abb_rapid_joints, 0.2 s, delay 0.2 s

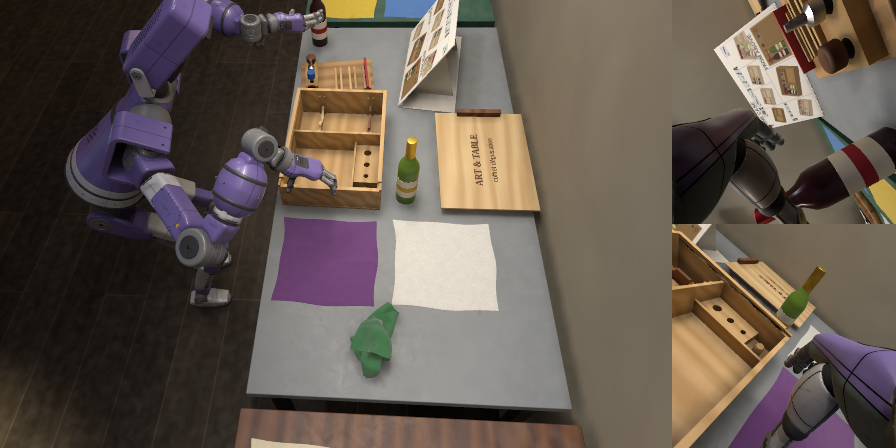R joints 93 62 -28 119 65 -98 39, 514 -290 151, 0 0 -100, 100 0 0, 96, tips 15 -12 123, 21 106 124, 4 106 125, -13 107 122. L joints 120 90 -92 124 0 -54 7, 559 473 164, 53 84 -14, -85 53 0, 96, tips 15 10 124, 21 -103 125, 4 -104 125, -12 -105 122. Torso joints 291. Base. Camera 541 -1133 1202, 2 56 -83, 99 -10 -4
T_ROB_R: MoveAbsJ [92.9,62.4,-27.9,118.8,65.2,-98.3,38.5], vmax, fine, tool0;
T_ROB_R: g_MoveTo 96.0;
T_ROB_R: Set_thumb [14.9,-12.0,123.1];
T_ROB_R: Set_index [21.1,105.6,124.2];
T_ROB_R: Set_middle [3.9,106.3,125.3];
T_ROB_R: Set_ring [-12.6,106.7,121.6];
T_ROB_L: MoveAbsJ [120.0,90.3,-91.6,124.4,0.4,-54.5,7.0], vmax, fine, tool0;
T_ROB_L: g_MoveTo 96.0;
T_ROB_L: Set_thumb [14.9,10.1,123.7];
T_ROB_L: Set_index [20.6,-102.5,125.3];
T_ROB_L: Set_middle [3.8,-104.5,125.2];
T_ROB_L: Set_ring [-12.2,-104.7,121.8];
Set_torso [291.4];
Set_base [0.0,0.0,0.0];

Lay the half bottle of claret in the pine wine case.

T_ROB_L: MoveAbsJ [119.4,90.1,-92.0,123.1,-0.8,-53.4,8.2], vmax, fine, tool0;
T_ROB_L: Set_thumb [14.9,8.1,123.7];
T_ROB_L: Set_index [20.6,-101.5,125.3];
T_ROB_L: Set_middle [3.8,-102.5,125.2];
T_ROB_L: Set_ring [-12.2,-102.7,121.8];
